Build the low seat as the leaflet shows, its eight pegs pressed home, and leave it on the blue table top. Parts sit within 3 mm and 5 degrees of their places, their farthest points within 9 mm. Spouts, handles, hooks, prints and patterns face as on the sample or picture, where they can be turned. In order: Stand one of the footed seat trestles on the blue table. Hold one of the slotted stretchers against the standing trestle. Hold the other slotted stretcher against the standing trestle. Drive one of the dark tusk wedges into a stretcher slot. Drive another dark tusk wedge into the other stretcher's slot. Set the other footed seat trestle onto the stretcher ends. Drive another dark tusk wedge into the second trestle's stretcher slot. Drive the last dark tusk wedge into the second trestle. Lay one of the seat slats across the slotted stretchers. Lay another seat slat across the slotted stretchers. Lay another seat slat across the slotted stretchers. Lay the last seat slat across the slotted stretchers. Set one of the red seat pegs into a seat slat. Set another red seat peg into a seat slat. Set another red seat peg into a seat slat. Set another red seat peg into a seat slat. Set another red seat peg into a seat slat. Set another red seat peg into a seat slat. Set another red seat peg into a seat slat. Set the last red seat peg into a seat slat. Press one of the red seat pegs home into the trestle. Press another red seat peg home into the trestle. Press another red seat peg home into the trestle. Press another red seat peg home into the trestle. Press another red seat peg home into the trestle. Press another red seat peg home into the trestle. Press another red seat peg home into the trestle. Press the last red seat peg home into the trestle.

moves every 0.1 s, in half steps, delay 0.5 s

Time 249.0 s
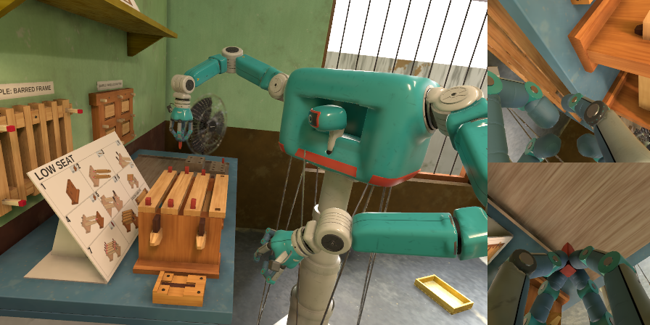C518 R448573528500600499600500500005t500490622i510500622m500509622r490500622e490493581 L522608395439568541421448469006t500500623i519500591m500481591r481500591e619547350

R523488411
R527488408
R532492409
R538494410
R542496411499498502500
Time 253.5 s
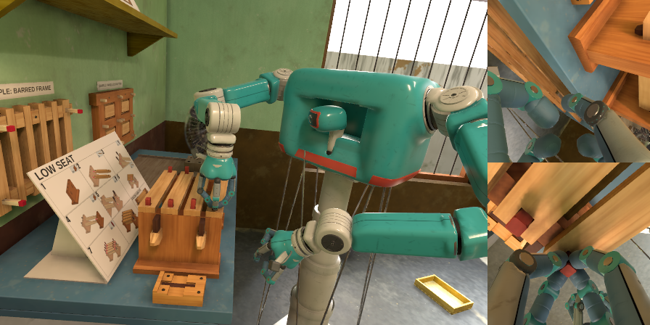C518 R494582410499600501600501505005t500490622i510500622m500509622r490500622e480529481 L522608395439568541421448469006t500500623i519500591m500481591r481500591e619547350

R481456557t500498501i503500501m500504501r497500501
R471472583
R464488598t500498501i503500501m500503501r498500501
R463494604r498500501
R463492604
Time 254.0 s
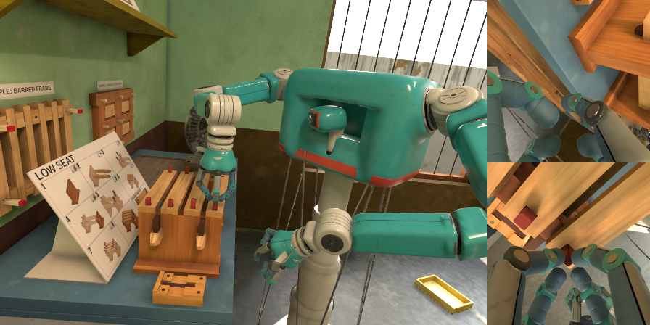C518 R494576411499600501600501505012t500486622i513500622m500512622r487500622e479526481 L522608395439568541421448469006t500500623i519500591m500481591r481500591e619547350

R463492604501502498500m500501500
R463494604
R463494604
R463494604
R464496605
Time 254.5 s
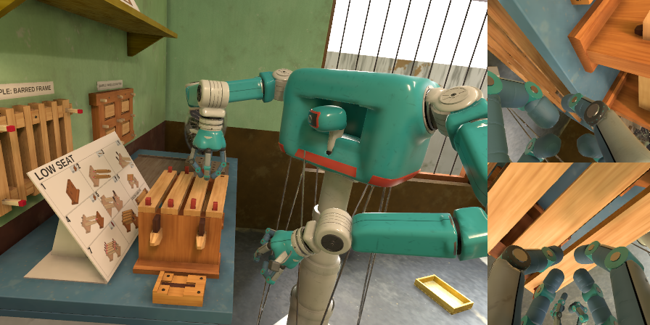C518 R485571434499600500600501505018t500484623i516500623m500516623r484500623e469525502 L522608395439568541421448469006t500500623i519500591m500481591r481500591e619547350

R468496603
R471498602
R475500603500502500500
R480502603
R484504604
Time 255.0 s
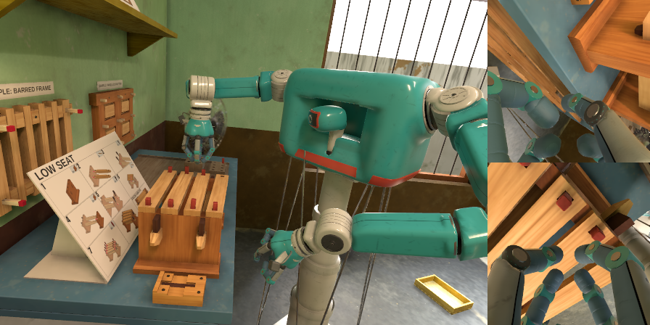C518 R474570463500600500600500504019t500484623i516500623m500516623r484500623e465522532 L522608395439568541421448469006t500500623i519500591m500481591r481500591e619547350

R489508604
R493510602
R495512601
R500512602502502501500
R504514602
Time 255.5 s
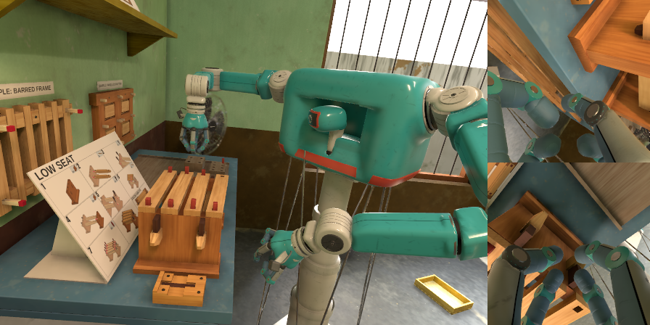C518 R467571491501600500600499503019t500484623i516500623m500516623r484500623e472512561 L522608395439568541421448469006t500500623i519500591m500481591r481500591e619547350

R508518600
R511520599
R515520599
R520522600500502500500
R524526600
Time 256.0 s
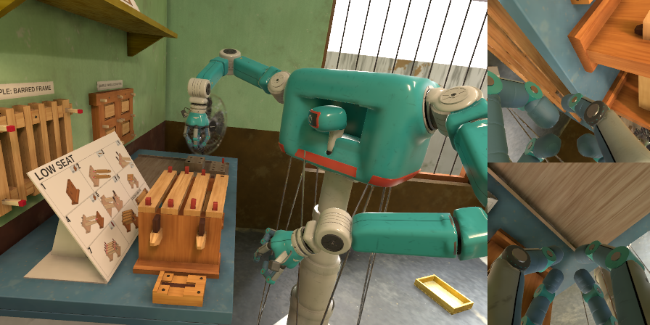C518 R466575519500600501600500502019t500484623i516500623m500516623r484500623e489492579 L522608395439568541421448469006t500500623i519500591m500481591r481500591e619547350

R527528600
R530530599
R532530598
R534530600500500500500
R535532602
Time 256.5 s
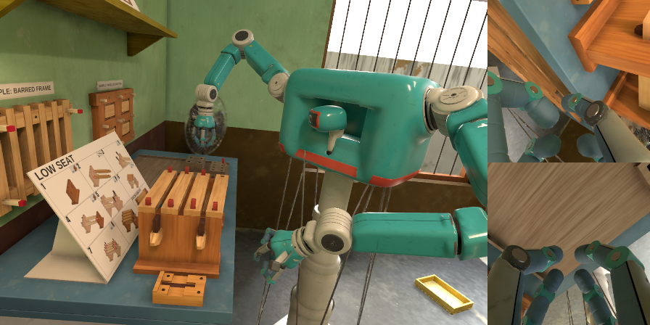C518 R470581547501600500600499501019t500484623i516500623m500516623r484500623e502473581 L522608395439568541421448469006t500500623i519500591m500481591r481500591e619547350

R533532601500502500500
R534532600
R534532600
R536532601
R536530596
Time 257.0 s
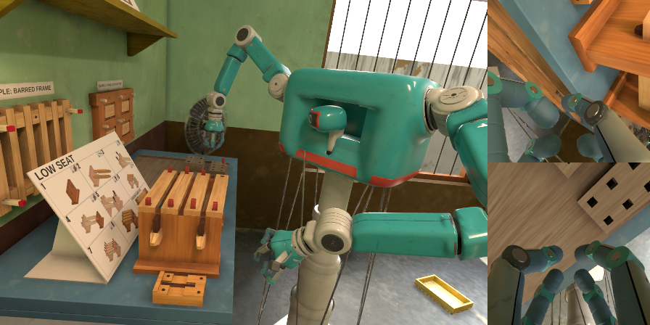C518 R479590574501600500600499500019t500484623i516500623m500516623r484500623e506469581 L522608395439568541421448469006t500500623i519500591m500481591r481500591e619547350

R533526582e508534521
R526520564e497528512
R513510536
hold
hold
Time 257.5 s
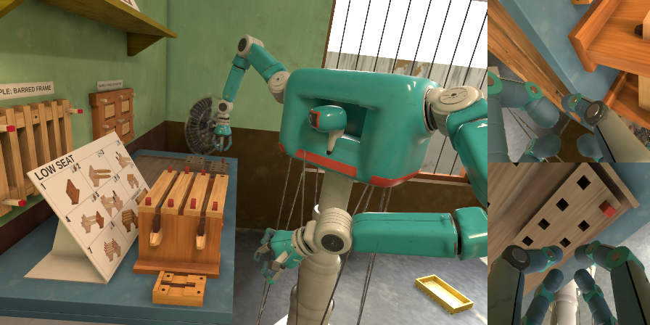C518 R489599601501600500600499499019t500484623i516500623m500516623r484500623e510476588 L522608395439568541421448469006t500500623i519500591m500481591r481500591e619547350

hold
hold
hold
hold
hold
R494518501
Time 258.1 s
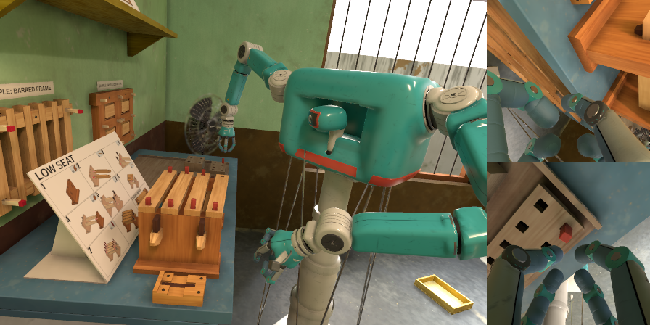C518 R493603612502600501600498500019t500484623i516500623m500516623r484500623e510482591 L522608395439568541421448469006t500500623i519500591m500481591r481500591e619547350

R491538504
R488542504
R495536504t500504500i496500500m500496500r504500500
R501532503m500495500r505500500
R502526501t500505500i496500500r505500500
R502514501t500505500i495500500m500495500r505500500
Rt500504500i495500500m500495500r505500500
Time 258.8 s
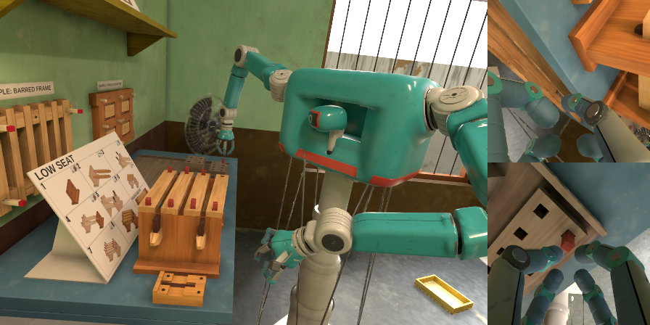C518 R491608612502600501600498500019t500484623i516500623m500516623r484500623e506485590 L522608395439568541421448469006t500500623i519500591m500481591r481500591e619547350

R500498500t500503498i495500497m500494497r506500497
Rt500511493i484500490m500483489r518500489
Rt500517488i476500482m500475481r525500481
Rt500515490i479500485m500478484r522500484
R500492500t500515490i478500485r522500484
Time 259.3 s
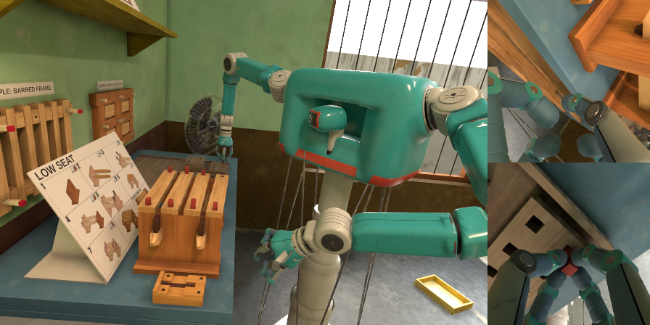C518 R491615613502600501600498500009t500489623i512500623m500512623r489500624e495494586 L522608395439568541421448469006t500500623i519500591m500481591r481500591e619547350

R503470499t500516489i477500484m500477483r523500483
R503446499498502499500t500517489i476500483m500475482r525500482e544452516
R499432497r525500481e543438506
R494430491t500517488i475500482m500475481
R472446461
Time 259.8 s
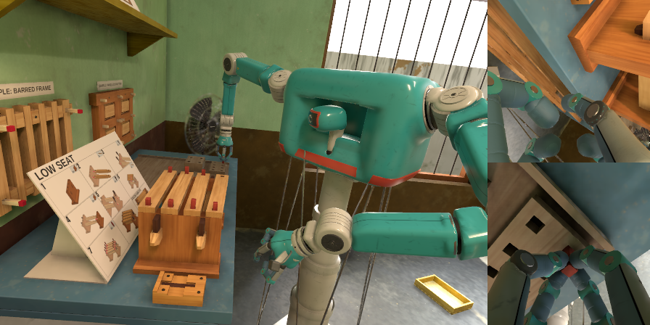C518 R491615613502600501600498500005t500490622i510500622m500510622r491500622e495494586 L522608395439568541421448469006t500500623i519500591m500481591r481500591e619547350

R453464435
R444476417500498500500
R439478409t500518488i474500481m500474480r526500480
R439478409
R437478408
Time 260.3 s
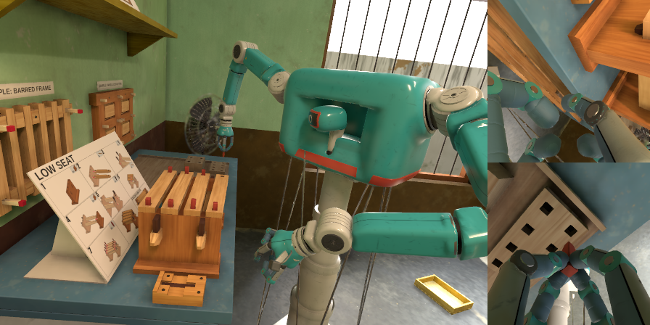C518 R490601611502600500600498499005t500491622i510500622m500510622r491500622e505481588 L522608395439568541421448469006t500500623i519500591m500481591r481500591e619547350

R437478408
R438478407
R443478407e486508491
R449478409e490514501
R457478411
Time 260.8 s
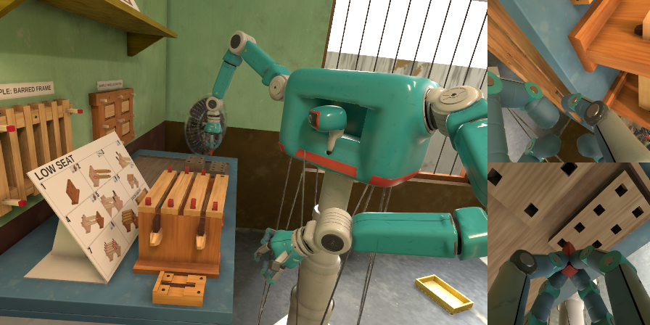C518 R475595589502600500600498500005t500491622i510500622m500510622r491500622e501474580 L522608395439568541421448469006t500500623i519500591m500481591r481500591e619547350

R466478412
R476478411498498499500
R484478412
R494478411
R501478413
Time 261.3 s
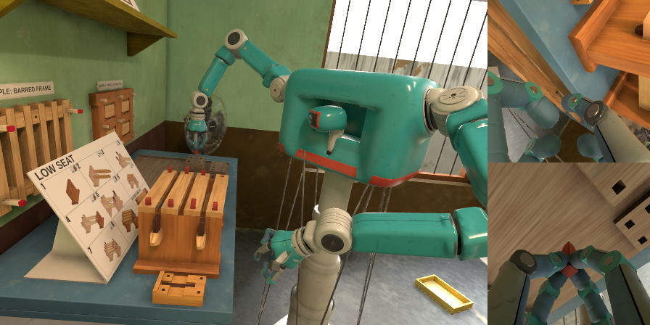C518 R459590564502600500600498499005t500491622i510500622m500510622r491500622e496474576 L522608395439568541421448469006t500500623i519500591m500481591r481500591e619547350

R509478414
R517478414e477596509
R527478413
R536478414
R546480416
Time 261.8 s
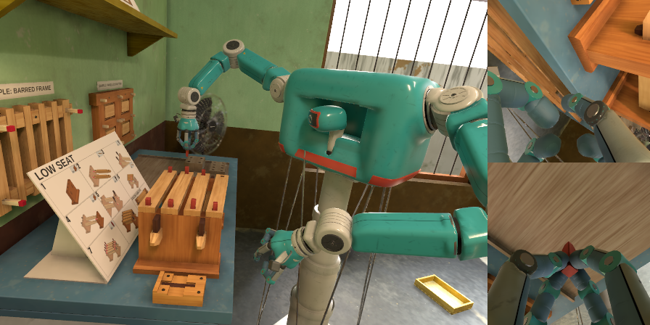C518 R453584540502600500600498500005t500491622i510500622m500510622r491500622e493484580 L522608395439568541421448469006t500500623i519500591m500481591r481500591e619547350

R553478415
R561478415
R566478414501498498500e457550437
R567478417e457548426
R567478417
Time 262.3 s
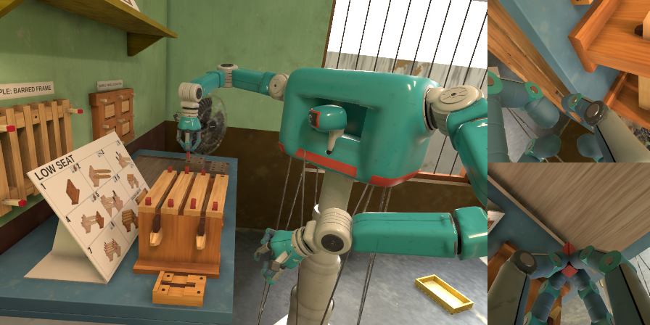C518 R459579515501600500600499500005t500491622i510500622m500510622r491500622e487507581 L522608395439568541421448469006t500500623i519500591m500481591r481500591e619547350

R568478415
R568478415498500499500e464516397
R566480418e466492400
R558484430e474480406
R542502453e487494435
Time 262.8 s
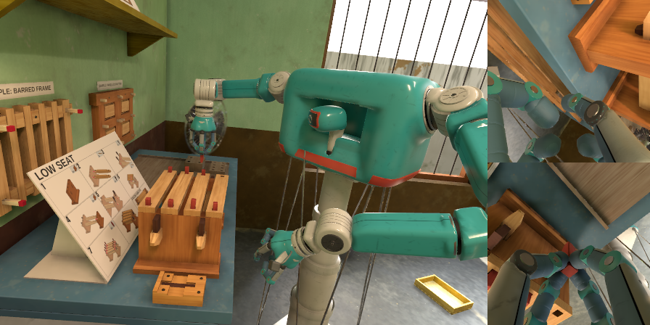C518 R476573491502600500600498502005t500491622i510500622m500510622r491500622e476523566 L522608395439568541421448469006t500500623i519500591m500481591r481500591e619547350

R520516475
R510514492
R503504499
hold
hold
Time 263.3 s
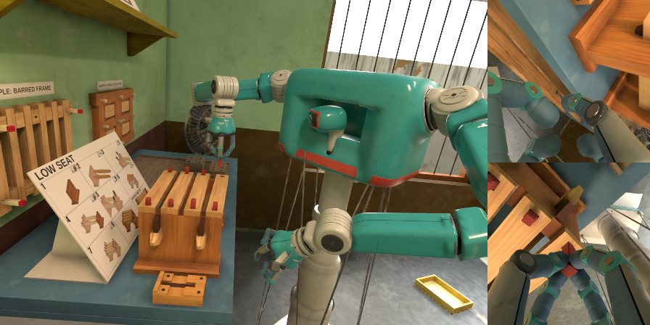C518 R493569470501600500600499502005t500491622i510500622m500510622r491500622e467526539 L522608395439568541421448469006t500500623i519500591m500481591r481500591e619547350

hold
hold
hold
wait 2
R504508505500494500500
R507518504500492500500
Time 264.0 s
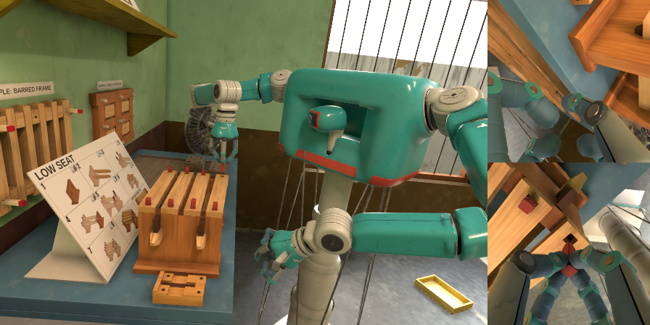C518 R494572468502600500600498502005t500491622i510500622m500510622r491500622e466528535 L522608395439568541421448469006t500500623i519500591m500481591r481500591e619547350

R505522503500494500500
R502520501
R497514501500498500500
R496508500
R491504499
R491504499
R496506502
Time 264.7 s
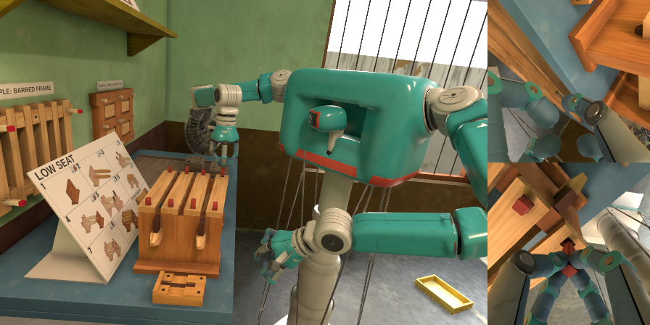C518 R495575468502600500600498506005t500491622i510500622m500510622r491500622e467530535 L522608395439568541421448469006t500500623i519500591m500481591r481500591e619547350

R501510503
R503516502
R503518499
R502510501
hold
